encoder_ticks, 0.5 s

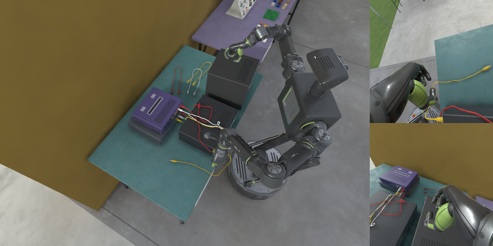R joints 94 94 -61 133 84 -80 78, 380 -338 414, 21 37 -91, 87 -50 -1, 11, tips 17 29 106, 17 66 108, 6 44 74, -10 40 66, -21 39 59. L joints 101 38 -114 104 74 -85 153, 501 206 189, 14 -28 -95, -15 -96 26, 11, tips 17 -29 107, 18 -66 108, 6 -43 74, -10 -40 66, -21 -39 60. Torso joints 454. Base. Camera 657 684 1391, 0 -51 -86, -100 0 0
3114,3119,1352,3556,3007,1133,2937,11,17,29,106,17,66,108,6,44,74,-10,40,66,-21,39,59,3193,2483,750,3226,2894,1080,3789,11,17,-29,107,18,-66,108,6,-43,74,-10,-40,66,-21,-39,60,454,0,0,2048

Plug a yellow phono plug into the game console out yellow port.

3110,3116,1348,3549,3004,1137,2933,11,17,29,106,17,66,108,6,44,74,-10,40,66,-21,39,59,3190,2474,750,3215,2896,1078,3787,11,17,-28,107,18,-66,108,6,-43,75,-10,-40,66,-21,-39,60,454,50,-32,2023
